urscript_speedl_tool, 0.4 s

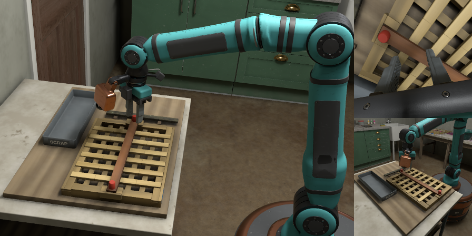R -77 758 1230, 0 100 -1, 66 -1 -75, 42. Camera 1621, 4 52 85, 100 -8 0

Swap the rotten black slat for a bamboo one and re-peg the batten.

speedl(in_tool([0.123, -0.121, -0.001, 0.00, 0.00, 1.06]), a=5)
rq_move(158)
